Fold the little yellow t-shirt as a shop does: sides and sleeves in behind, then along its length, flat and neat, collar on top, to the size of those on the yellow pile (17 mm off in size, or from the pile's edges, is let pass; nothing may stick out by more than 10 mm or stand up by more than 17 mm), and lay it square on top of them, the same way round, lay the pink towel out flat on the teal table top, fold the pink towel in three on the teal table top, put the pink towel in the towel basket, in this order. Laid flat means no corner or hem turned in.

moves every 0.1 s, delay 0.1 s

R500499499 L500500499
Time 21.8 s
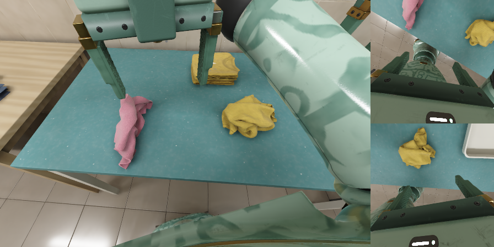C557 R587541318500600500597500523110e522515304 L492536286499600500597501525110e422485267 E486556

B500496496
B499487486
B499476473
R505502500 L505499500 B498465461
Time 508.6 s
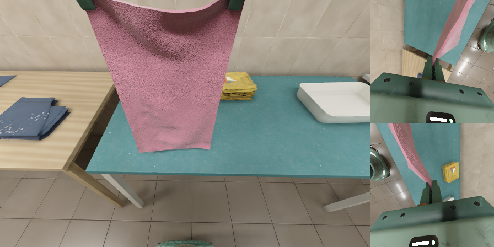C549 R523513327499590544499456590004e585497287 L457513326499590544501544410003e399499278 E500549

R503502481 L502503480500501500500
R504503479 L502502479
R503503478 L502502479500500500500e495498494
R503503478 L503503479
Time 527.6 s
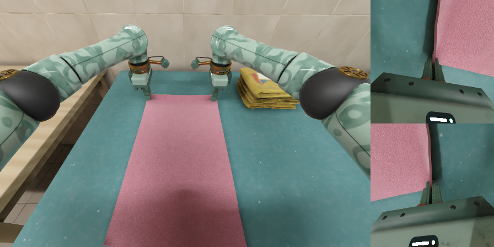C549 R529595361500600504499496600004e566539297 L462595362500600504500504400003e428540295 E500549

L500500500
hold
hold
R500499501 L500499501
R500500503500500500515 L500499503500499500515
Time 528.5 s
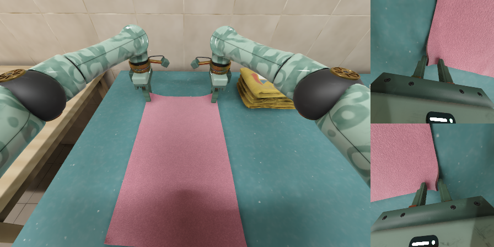C549 R529596363500600504499496600029e563539297 L462596364500600504501504400029e431540296 E500549

R500499505 L501499505
R500499505501500500504 L500499505501500500504
R500499503 L500499503
R500499502 L500499502
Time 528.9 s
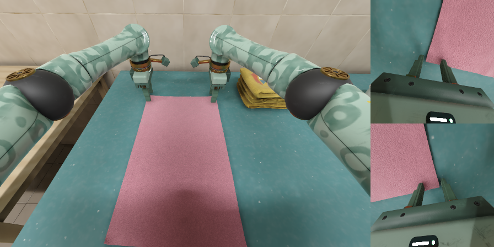C549 R529596365500600504499496600042e559539297 L462596366500600505501505400042e436539296 E500549

L500499501
hold
hold
hold
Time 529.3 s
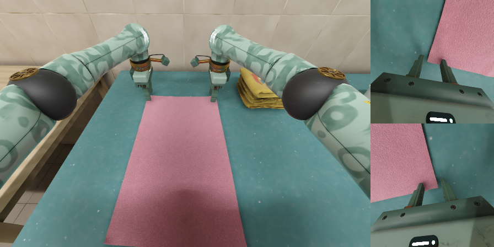C549 R529596366500600505499495600042e558539297 L462596367500600505501505400042e437539296 E500549

hold
hold
hold
R501499499
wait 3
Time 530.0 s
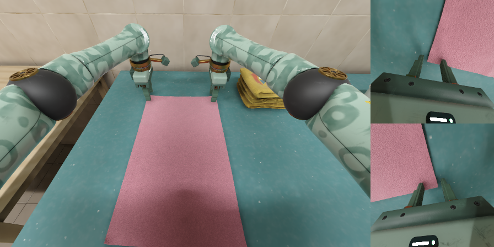C549 R529596366500600505499495600042e558539297 L462596367500600505501505400042e437539296 E500549

R499495499 L500495499
R499490499 L501490498
R499486498501500500500 L501486498501500500500
R499483497501500500503 L501483498501500500503
R499481497502500501500 L500481497501500500500
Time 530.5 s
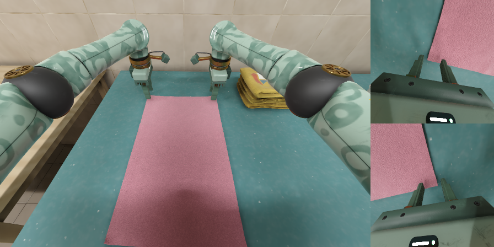C549 R529592366500600506499494600042e559538297 L462592367500600506501506400042e435538296 E500549

R499480498 L501480497
R500482498501500500500 L501481497501500500500
R499483498 L501483498502500500500
R499486498501500500500 L500487498
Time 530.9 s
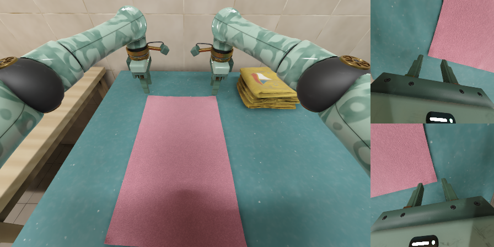C549 R529585365499600508499492600045e563534297 L462584366500600507501507400045e433534296 E500549

R499490498 L501490498
hold
R500498499 L500498499
hold
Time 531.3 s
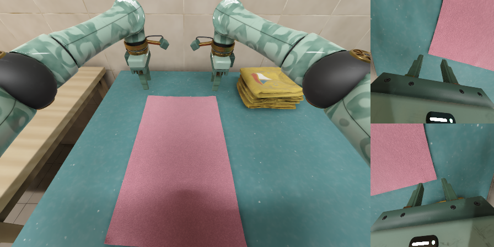C549 R528581365499600509499491600045e564532297 L463580366500600509501509400045e431532296 E500549

hold
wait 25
R501503500 L500503500
R501507500499501500500 L500508500499500500500
R501512500498501500500 L501513501498500500500
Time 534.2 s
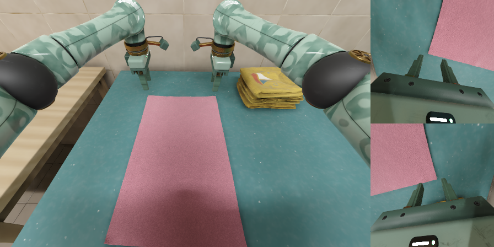C549 R529582365500600508499492600045e564532297 L462582366500600508501508400045e432533296 E500549

R501515500497500500500 L502515501497501499500
R502517501497500500500 L501516501497501499500
R502517501497501500500 L501517501497500500500
R502517500498501500500 L501517502498500500500
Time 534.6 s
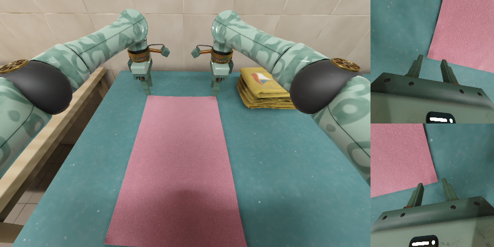C549 R529588365500600504500496600045e560535297 L463589366501600504500504400045e436536296 E500549

R502515500498501499497 L501515502498501500500
R502511501498500499497 L501512501
R500508500 L501508500499500500500e534499496
R500504500500500500500 L499504499e529499497
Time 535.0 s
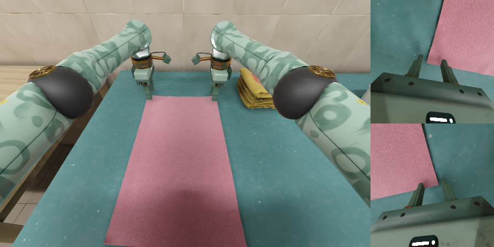C549 R530595366500600500501500600042e553538297 L463595367501600501499501400045e446538296 E500549

Le513499499
hold
hold
hold
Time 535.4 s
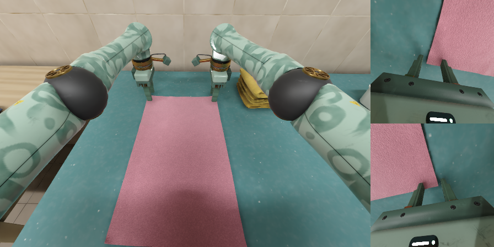C549 R530596366500600500501500600042e551539296 L463596367501600500499500400045e453538295 E500549

hold
R500499499
hold
R500501499 L501500499
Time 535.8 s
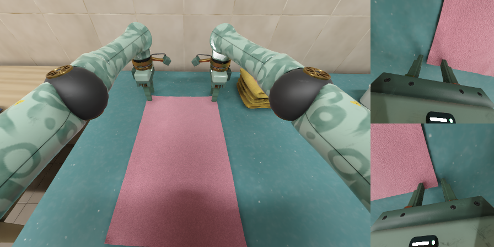C549 R530596366500600500501500600042e551539296 L463596367501600500499500400045e453538295 E500549

R500502499 L500502499
R500502499 L500503499
R501502500 L500503500
R500503500 L500502500
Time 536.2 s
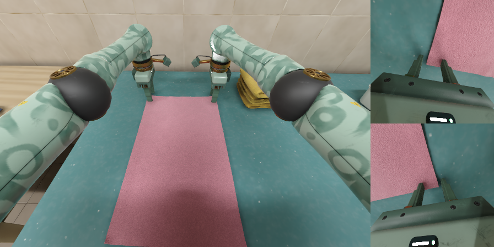C549 R530597366500600500501500600042e551539296 L463597367501600500500500400045e455538295 E500549

R499503499 L499503499
R500502499 L500503499
R501503499 L501503499
L500503500
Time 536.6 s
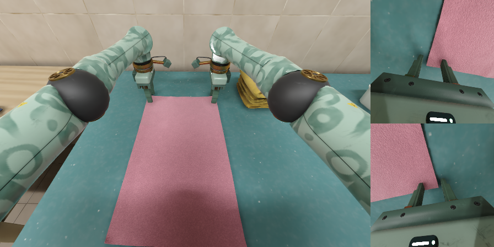C549 R530598366500600501501499600042e551540296 L463598367501600500499500400045e453539295 E500549

L500503500
hold
L500503500
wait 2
R500502500500500500495 L500503500500500500494
R499502499 L500503499
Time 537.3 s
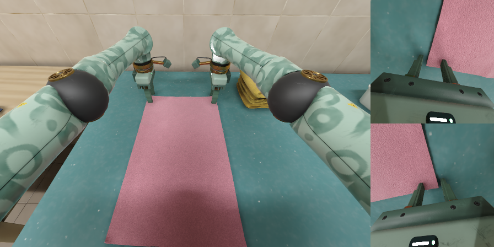C549 R530598366500600500501500600042e551540297 L463598367501600500499500400045e453539296 E500549

R499501498500500500493 L500502498500500500492
R500502497
L501502500
hold
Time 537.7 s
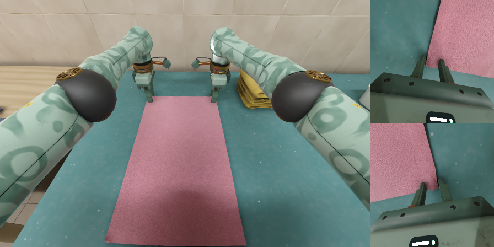C549 R530598365500600500501500600031e554540297 L463598366501600500499500400033e457538295 E500549

hold
R500502498500500500495 L500502500500500500494
R500502497
hold
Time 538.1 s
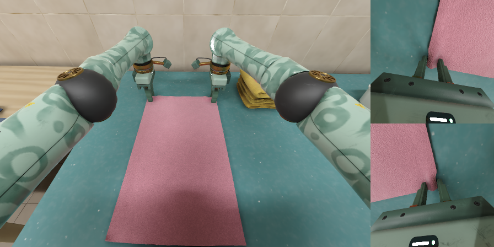C549 R530598365500600500501500600026e555541297 L463598366500600500499500400027e457538295 E500549

hold
hold
R500502499500500500494 L500502501500500500494
R500502499500500500490 L500502501500500500490
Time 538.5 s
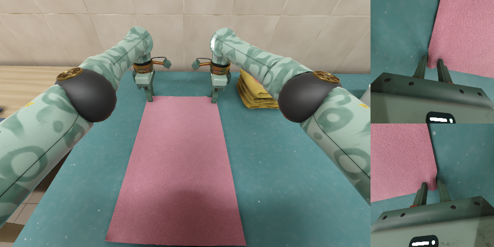C549 R530598364500600500501500600026e557541297 L463598366500600499499499400027e457538295 E500549

R500502499
R500501499500500500494 L500502500501500500493
R500502498
R500502499500500500497 L501502501500500500497
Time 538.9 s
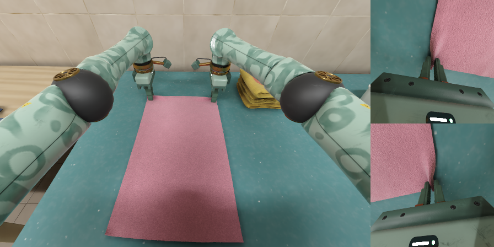C549 R530598364500600500501500600010e558541297 L463598367500600500499500400010e457538295 E500549

R500501499 Le496502501
R500501499
R501502498 L500502500
hold
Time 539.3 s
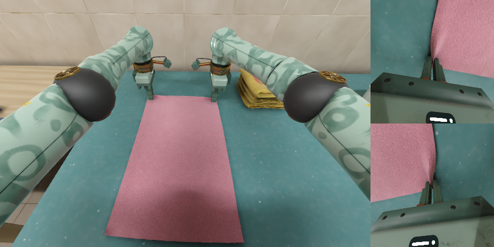C549 R530597363500600500501500600006e559541297 L463598366500600499499499400006e457538295 E500549

hold
hold
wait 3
R500498500 L500498501
R500494501 L500494501e492499501
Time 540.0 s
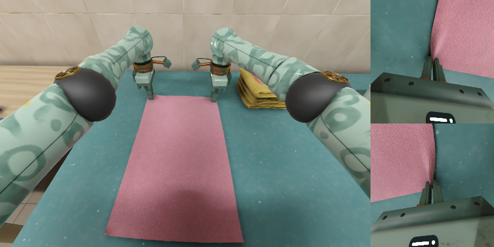C549 R530597363500600500501500600006e560541297 L463598366500600500499500400006e457538295 E500549

R500491501 L500491501e484499502
R500489500 L500489500e474500503
R500490499 L499490497e469502504
R500491498 L499491495e472503502
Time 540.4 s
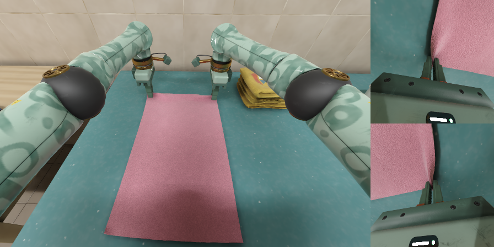C549 R530594363500600500501500600006e559539297 L463595367500600500499500400006e450538296 E500549

R501493498
L500497498
R500500499
hold
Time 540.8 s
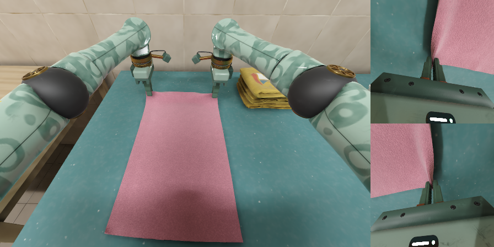C549 R530592363500600500501500600006e560538297 L463593366500600500499500400006e443539296 E500549

hold
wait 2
L500500499
L501500498
hold
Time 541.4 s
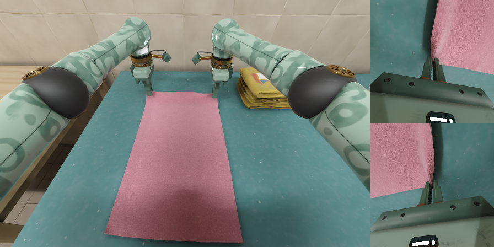C549 R530592363500600500501500600006e560538297 L463593366500600499499499400006e443539296 E500549

hold
hold
R500496498501501500500 L500496498501500500500
R500492496 L500492497
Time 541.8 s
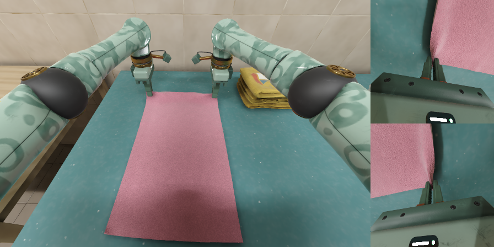C549 R530592363500600500501500600006e560538297 L464593366500600499499499400006e442539296 E500549

R500489494502500500500 L499488494502501500500
R500487493502500500500 L499486492503501500500
R500486491502500500500 L499485491503500500500
R500485490503501500500 L500484490503500500500
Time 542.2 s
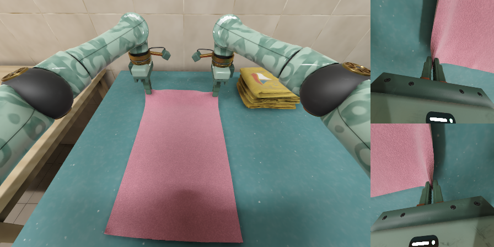C549 R530588361500600503502497600006e566537297 L463589364500600503499503400006e434539296 E500549

R501485489503501500500 L500484489503501500500
R500486489503501501500 L500486489503501500500
R500488489503500501500 L500488489503501500500
R500489489503500500500 L500489488503501500500
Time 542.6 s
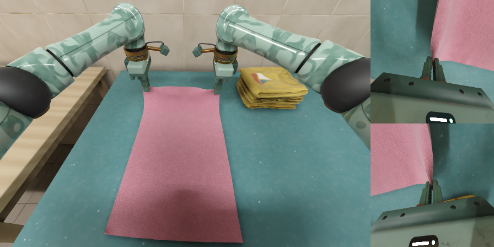C549 R530582357500600508503492600006e575534296 L463582360500600508498508400006e424538295 E500549

R500490488503500500500 L499489487503500500500
R500490486503500500500 L499490486503500500500
R500490485504500500500 L500490486503500500500
R499490485504500500500 L500490485504500500500
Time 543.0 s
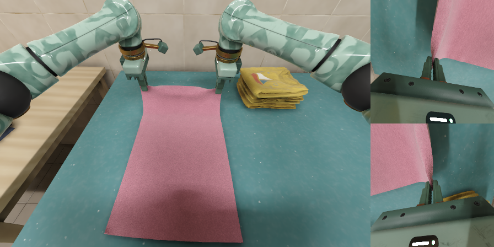C549 R530578351500599513503487599006e581532294 L463578354500599513497513401006e417536293 E500549

R499491484504500500500 L500491483504500500500
R500492484504500500500 L500493483504500500500
R500494483504500500500 L500494483504500500500
R500495483504500500500 L500495483504500500500
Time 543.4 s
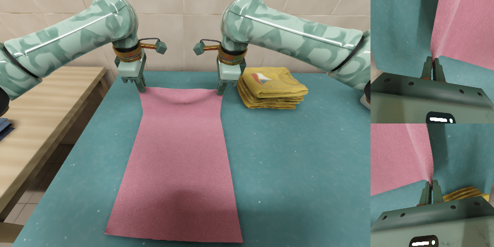C549 R530574345500598520503480598006e588529292 L463574348500598519497519402006e410535290 E500549

R500497483504500500500 L499497482504500500500
R499498483503500500500 L500498482504500500500
R499500482504500500500 L500500482504500500500
R500500481505500500500 L500500482504500500500
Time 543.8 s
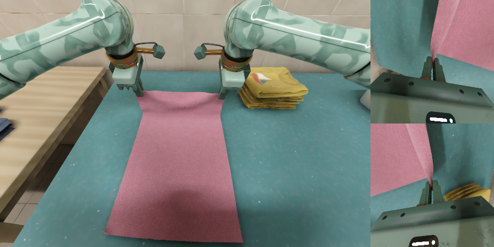C549 R530573338500597526503474597006e593528290 L463573340500597526497526404006e403534287 E500549

R500501481505500500500 L500501481505500500500
R500501481505500500500 L500501481505500500500
R499502481504500500500 L499502481504500500500
R500502481503500500500 L499502481504500500500
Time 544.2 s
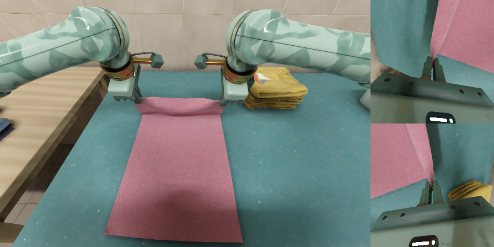C549 R530574330500594534503466594006e598528288 L463574333500594533498533406006e398534284 E500549

R500502482503500500500 L500502481
R500502482 L500503482501500500500
R499503483 L500503484
R499505484500500499500 L499504484
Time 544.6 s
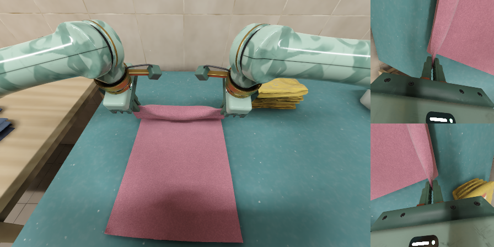C549 R529575322499593538503462593006e600527286 L463575325500593537498537407006e395534282 E500549

R500507485 L499506484
R500508485 L500508484
R500509485 L500509485
R500509486 L500510486
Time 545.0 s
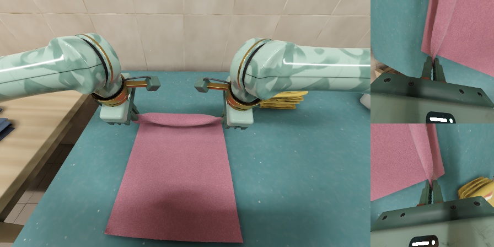C549 R529578316500592538503462592006e601527286 L463578318500593538498538407006e393535281 E500549

R499510487 L500511487
R499510488 L500510488
R500511489499500500500 L499510489
R500510490 L499510491499500500500
